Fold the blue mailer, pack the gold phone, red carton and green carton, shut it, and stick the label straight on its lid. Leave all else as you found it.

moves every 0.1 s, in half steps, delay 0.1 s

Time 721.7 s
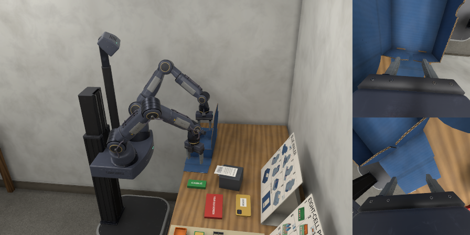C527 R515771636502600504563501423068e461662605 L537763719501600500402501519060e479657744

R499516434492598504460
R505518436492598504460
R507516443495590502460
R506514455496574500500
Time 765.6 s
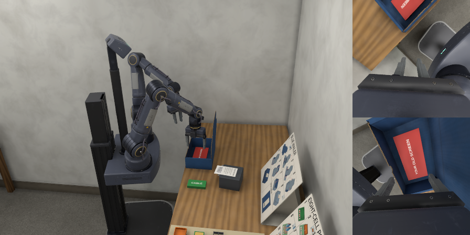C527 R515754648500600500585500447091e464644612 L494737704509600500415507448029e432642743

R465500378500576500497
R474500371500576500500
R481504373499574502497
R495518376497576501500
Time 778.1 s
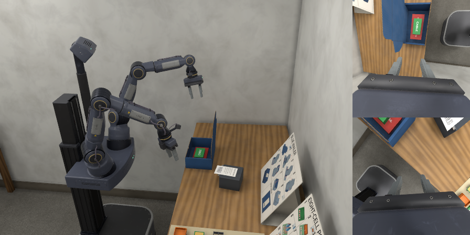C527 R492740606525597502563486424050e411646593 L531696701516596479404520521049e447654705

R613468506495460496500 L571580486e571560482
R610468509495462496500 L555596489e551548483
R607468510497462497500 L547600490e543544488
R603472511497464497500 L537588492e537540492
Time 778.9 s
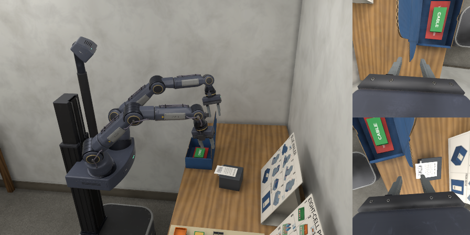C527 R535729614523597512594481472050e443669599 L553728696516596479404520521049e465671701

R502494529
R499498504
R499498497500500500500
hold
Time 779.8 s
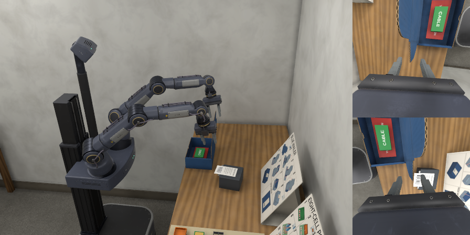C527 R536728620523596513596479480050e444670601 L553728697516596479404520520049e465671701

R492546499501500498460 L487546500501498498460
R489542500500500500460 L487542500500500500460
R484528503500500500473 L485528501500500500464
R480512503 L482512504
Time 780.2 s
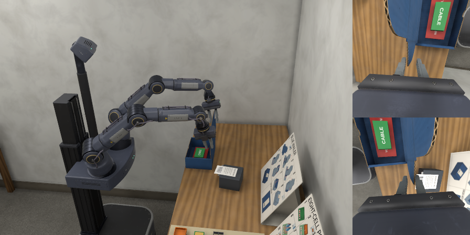C527 R535737620524596513596479480010e444669600 L551737697516596479404521520014e463669701

R472504507505526498500 L471502504496474500500
R465504513514566497500 L461504502486434503500e459462483
R460504521518590496500 L455504496479410505500e451458471
R462506526520600497500 L457504488479400505500
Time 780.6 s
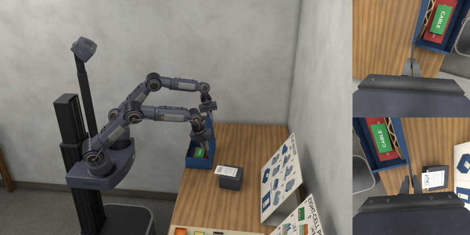C527 R529739622529595511584480450006e436661602 L544739697522595479403520487002e455661697

R472504530521602495500e468470567 L461504479479400505500
R480506537521600495500e476482581 L465506474479400505500
R486504542521598495500e484494588 L469504469479402505500
R489504545522600493500 L473504464480400503500
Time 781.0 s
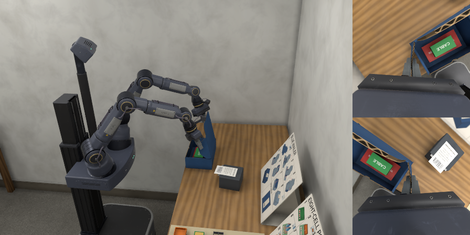C527 R523740629537593501526490404002e430656618 L536740693534593485438510422002e444655686

R489510541516582485500 L476508467477418493500e459498433
R484518530511554472500 L474516479478446479500
R480522520504530467500 L474520490483470470500
R479522511497512467500 L477522498488488470500
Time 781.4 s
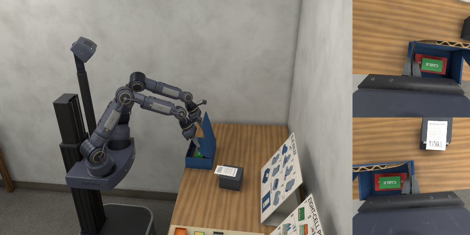C527 R521743636548587488473502404002e422656636 L531743687549587491487497401002e435652679

R481524506494502470500 L482522502492500471500
R485520505495498474500 L483528504496500477500
R490514505497498484500 L485524505498500489500
R492510504498498489500 L490514505499502491500
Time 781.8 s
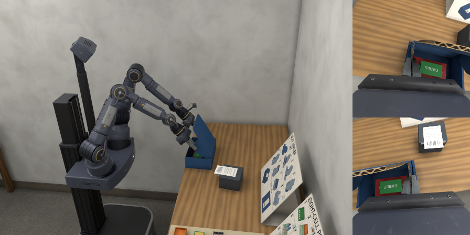C527 R517748637566574484471505404002e415658649 L528748687567574488489494401002e437647707

R493512502497498490500 L492514505501502492500
R493512502497498490500 L492512504499500491500
R491512501498498489500 L493510502500500489500e520520548
R491512501498498489500 L495510502500500489500e519520539
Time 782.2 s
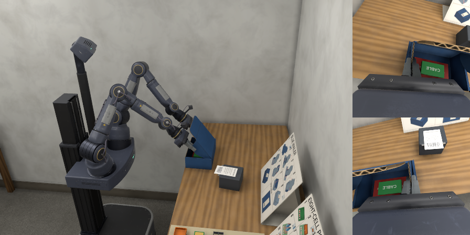C527 R516750638572568483472505404002e412662657 L526750688573567487487494401002e441651724

R491516501497498486500 L495512502499500487500e522524534
R489526500494498476500 L492522504498500476500
R487532500492498471500 L490528503496502471500
R489522500494498481500 L493518502496502482500
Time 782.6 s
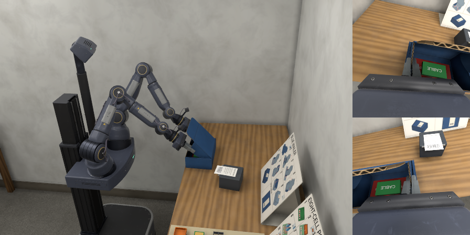C527 R515754638582555481474505403002e408677673 L525754689582554484485495401002e448660733

L497504497
hold
hold
L501500503502500501518
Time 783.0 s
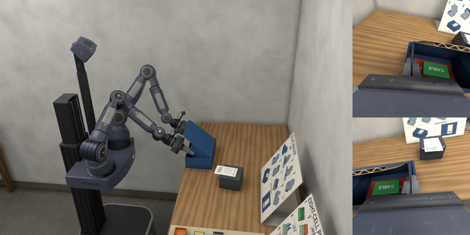C527 R514755638585550481475505403002e407680676 L525756689585549483484494401002e449661734

L498496506502502501500
L474472512504504501500
L451450522509508499500
L460456543521524495500
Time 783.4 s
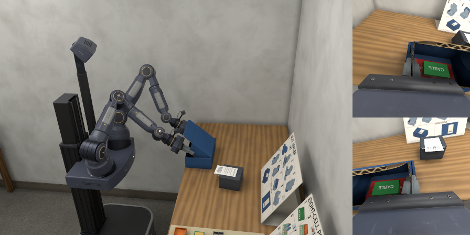C527 R514755638585550482476506403002e407680675 L522752691585550482481497402013e442656735

L490476562534538494500
L497472552544542497500
L489456524550538504500
L485446507551536506500
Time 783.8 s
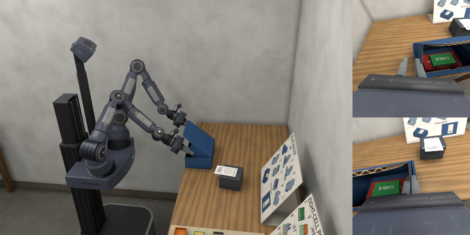C527 R514755638585549481475506403002e407680675 L518745701580554474457523413020e427650739

L486446503550538508480
L490448503546538513500
L493448497543538516500
L493448495544540519500
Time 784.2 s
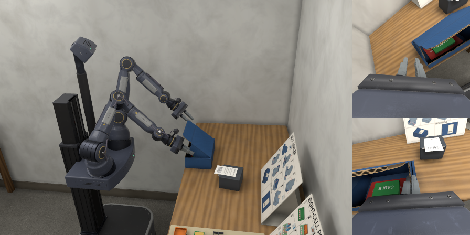C527 R514755638585549481476505403002e407680676 L516733702568569475433545441005e416645736

L494448487544544521500
L488450451543552527500
R499502497499502502518 L483458408541560533500
R500502500 L499488367532558533500
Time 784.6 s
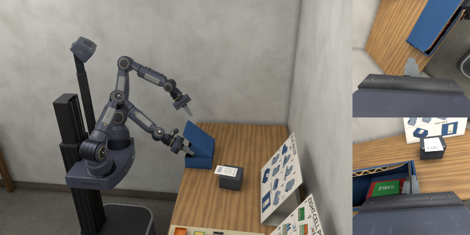C527 R514755638585549481475505403002e407680676 L514722695545587480411543487000e422646734

R499502502 L512524355519546530500
R499502504500502500500 L489534370509526522500
R497500503500502500500 L461528400503510514500
L463512444500502506500
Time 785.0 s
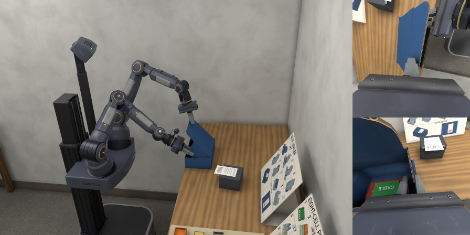C527 R514756639584550480474505404020e406681677 L514726667521596482405524518000e441652724

R492492499
R468472505497498501500 L496502499499500502500
R445454503493492502500 L496504499
R449460470479478505500 L485510488500500504500
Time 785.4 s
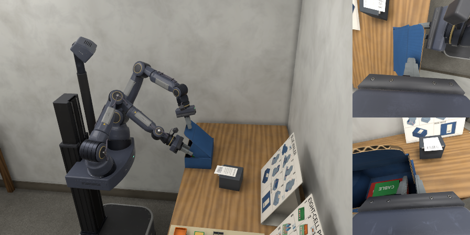C527 R510752640584550480475504403020e399676675 L511727663519596482404522518000e442652723

R467480439465464508510 L471520481502500507500
R485496443463458520500 L461538485502500507500
R494502464465462532500 L455550500500500504500
R501500475465464536500 L457556507500502504500
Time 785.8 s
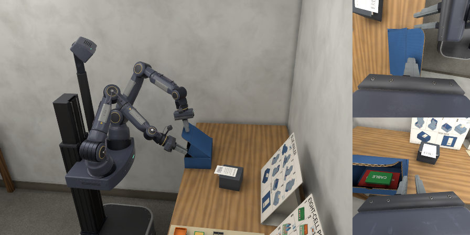C527 R504748630582556490503479402024e405661660 L505734660515597483403518519000e442652722

R500500477465466536520 L460560509
R508500479474466531500 L469560508502500505500
R515500484484466526500 L474556505
R520500486489468524500 L482552504501500503500
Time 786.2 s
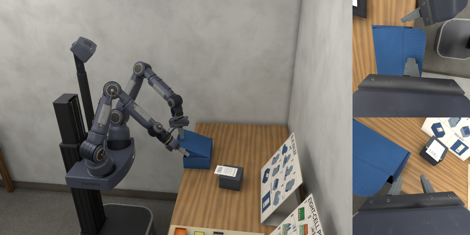C527 R505749626568573495534462414050e413648628 L497746662512598483403515519000e443653722

R520496486490468522500e543502333 L483550504
R518498487491468524540e538518365 L486548503
R522504498491460529540 L489534502
R529514509493452531536 L494514500
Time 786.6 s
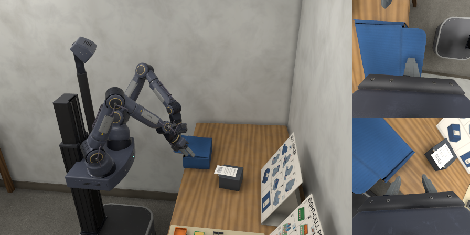C527 R510749623554584503560464429071e423651597 L495757663511598483403514519000e446655721

R533518514494446534500
R535522526499440538500
R535530537504438540500
R527532531506452534500
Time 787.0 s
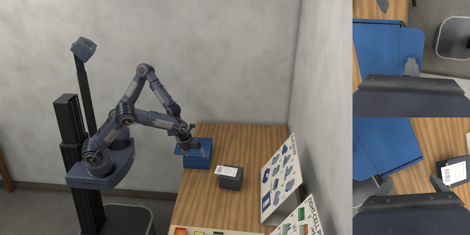C527 R518753627524595518591484462100e441670587 L494758663511598484403514520000e446655721

R514528520506474524500
R503516510504492512500
hold
hold
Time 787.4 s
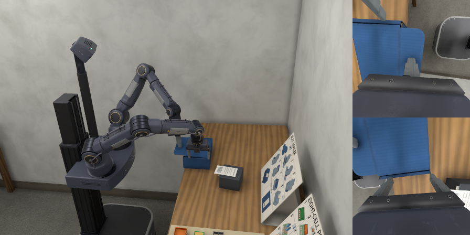C527 R521759631505597524598500478100e448679588 L494758663511598484403514520000e446655721

R487510501498496499500 L481524495500496500500
R478524502498492499500 L467550492500494500500
R483530500 L472560494500496500500
R492532499 L484560496
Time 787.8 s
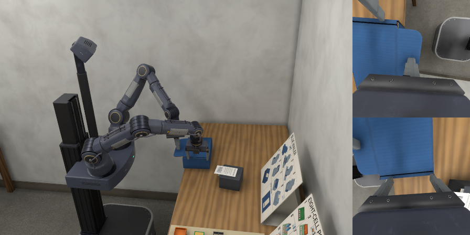C527 R519761631505597524598500482100e448679587 L491764661512598484403515517000e448655718

R496532499 L491562501
R497532497 L497556501
L504534501
L513504500
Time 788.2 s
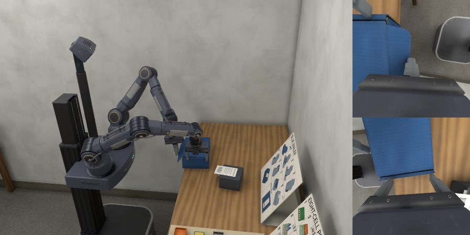C527 R519762632503596526598501481099e449680587 L489774661512598484403515517000e453658714

L522472498500500504500
L532446495500500504500
L534432494500500504500
L533436493500500506520
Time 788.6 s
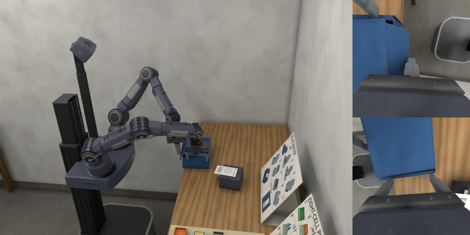C527 R519762631503596526598502481099e448680587 L494767661508598485402511517000e452658717

L528454493
L524476494
L526492493498500493500
L533502491497500486500
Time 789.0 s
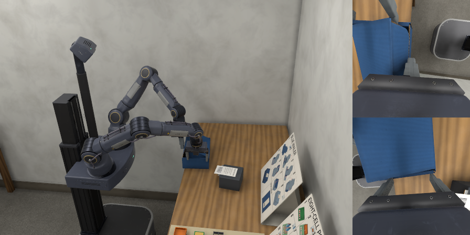C527 R519762631503596526598502481099e448680587 L499759660506599485402509517004e452659718

L524514492495498479500
L512526496495496474500
L501530498495496474500
L496538499496498477500
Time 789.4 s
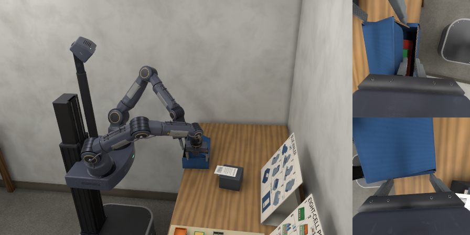C527 R519762631503596526598502481098e449680587 L503761659522596483404525514020e449655715

L496540499
L498542499498500499500
hold
hold
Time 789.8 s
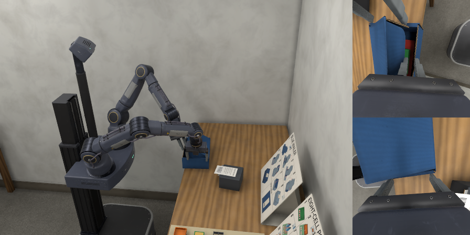C527 R519762631504596526598502481099e449680587 L502761659531593481407534513017e447654714

L505500498501500513483
L507462498502502522500
L484434503502504524500
R494528498 L450434509502504524500
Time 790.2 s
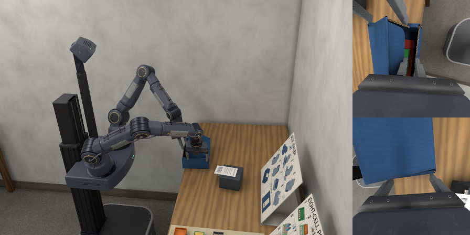C527 R519762631503596526598502481099e448680587 L503756659521596483404523514020e447655719

L440478512501502515500
L447524510
L466554506
L484560503
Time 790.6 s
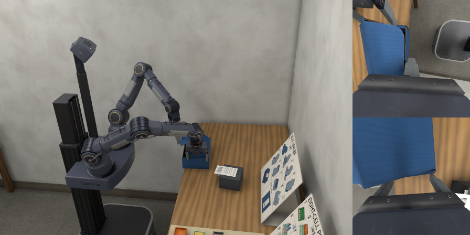C527 R519762631503596526598502481099e448680587 L491754661512598484402514516000e444653720

L494540500
hold
hold
hold
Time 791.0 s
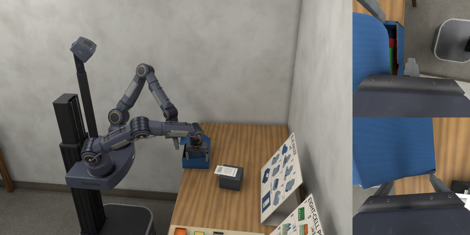C527 R519762631503596526598502481099e448680587 L490761661512598483402514516000e446654719

hold
hold
L500500500
hold
L500500500
L500500500
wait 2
L490512498500498500500
L484528496500494500500
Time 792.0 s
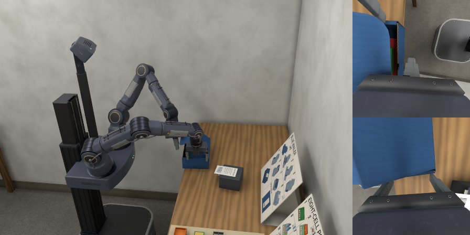C527 R519762631503596526598502481099e448680587 L490762661512598483402514516000e447654719

L486542497
L492550499
L498552499
L500544500
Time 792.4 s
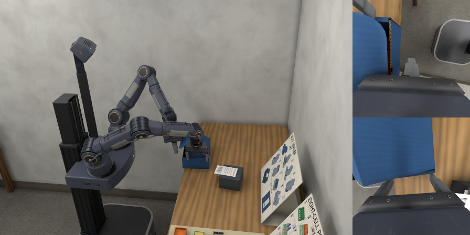C527 R519762631503596526598502481099e448680587 L488771661512598484402514513000e451657714

L504518500
L511488498
L520460497501500503500
L525444496502500505500
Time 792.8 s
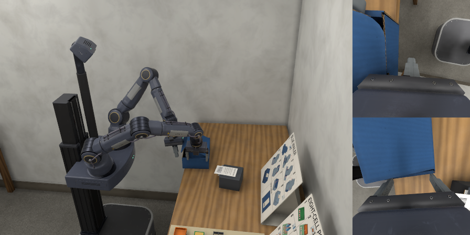C527 R519762631503596526598502481099e448680587 L490773661512598484402514513000e452658715

L527438495502500507500
L528440493501502509520
L524456494
L520478497
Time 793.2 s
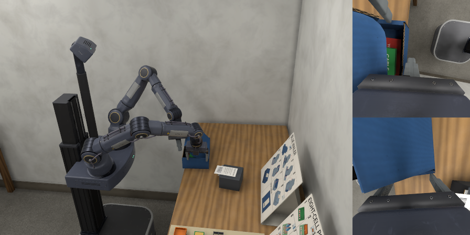C527 R519762631503596526598502481099e448680587 L496761660508599485401510513000e451657718

L526492495500500496500
L530504494498498489500
L523518496496498482500
L511528498496498477500
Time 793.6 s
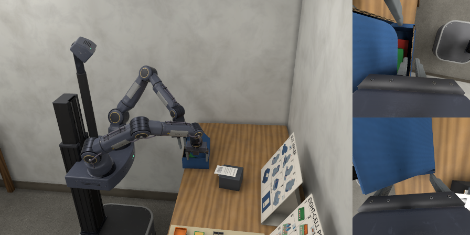C527 R519762631503597526598502481099e448680587 L501760659514598484402516512020e451657716

L500532500496498477500
L493526502497498480500
L491516501498498489500
hold
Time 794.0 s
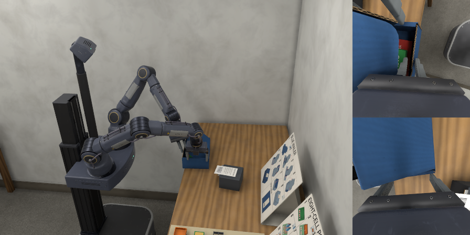C527 R519762631503596526598502481099e448680587 L501766659530594483406532510020e448654711

hold
hold
R492502499495494496500
R491474496495492496500 L500502500498500499500
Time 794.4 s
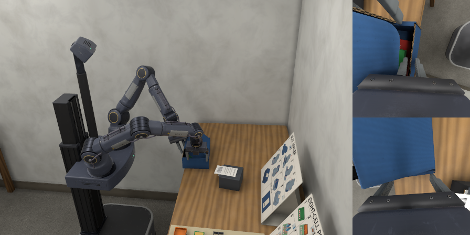C527 R518762631502597526598502482100e448680587 L501766659531594482406533510020e448654711

R502440494503494493500
R517416496512498492500
R531420503516500491500 L498498499501500498500
R538432518515502489500 L498500499
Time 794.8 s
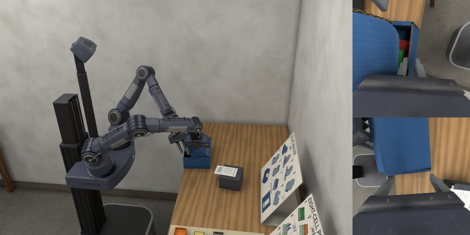C527 R522747631507594532599498485100e445676585 L501766659532593482406534510020e447654710

R528466540510502491500 L498500499499500497500
R512498554
R497522544
R488532521 L498502499501500498500
